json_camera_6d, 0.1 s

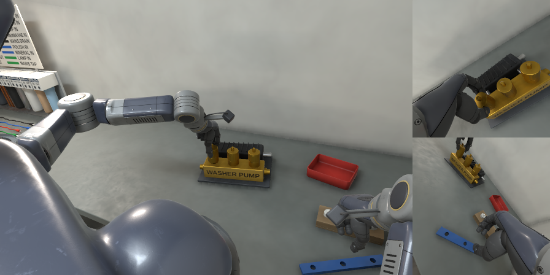R 302 210 561, 11 85 51, 0 -51 86, 27, tips 15 25 124, 23 67 126, 6 68 126, -10 41 66, -21 39 59. L 20 40 877, 12 85 51, -28 52 -81, 31, tips 15 -24 124, 24 -70 125, 6 -71 125, -10 -42 57, -22 -41 52. Base. Camera 594, -11 -85 -51
{"right": {"position": [0.302, 0.210, 0.561], "rotation": [-0.994, 0.094, 0.055, -0.001, -0.512, 0.859], "gripper": 0.027, "thumb": [0.015, 0.025, 0.124], "index": [0.023, 0.067, 0.126], "middle": [0.006, 0.068, 0.126], "ring": [-0.010, 0.041, 0.066], "little": [-0.021, 0.039, 0.059]}, "left": {"position": [0.020, 0.040, 0.877], "rotation": [0.954, 0.045, -0.297, -0.276, 0.520, -0.809], "gripper": 0.031, "thumb": [0.015, -0.024, 0.124], "index": [0.024, -0.070, 0.125], "middle": [0.006, -0.071, 0.125], "ring": [-0.010, -0.042, 0.057], "little": [-0.022, -0.041, 0.052]}, "base": [0.000, 0.000, 0.000]}

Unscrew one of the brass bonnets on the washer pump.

{"right": {"position": [0.303, 0.210, 0.561], "rotation": [-0.994, 0.093, 0.054, -0.001, -0.512, 0.859], "gripper": 0.028, "thumb": [0.015, 0.025, 0.124], "index": [0.023, 0.067, 0.126], "middle": [0.006, 0.068, 0.126], "ring": [-0.010, 0.041, 0.066], "little": [-0.021, 0.039, 0.059]}, "left": {"position": [0.021, 0.040, 0.877], "rotation": [0.974, -0.195, 0.115, 0.197, 0.478, -0.856], "gripper": 0.016, "thumb": [0.018, -0.035, 0.122], "index": [0.023, -0.063, 0.124], "middle": [0.006, -0.063, 0.123], "ring": [-0.010, -0.042, 0.057], "little": [-0.022, -0.042, 0.051]}, "base": [0.000, 0.000, 0.000]}
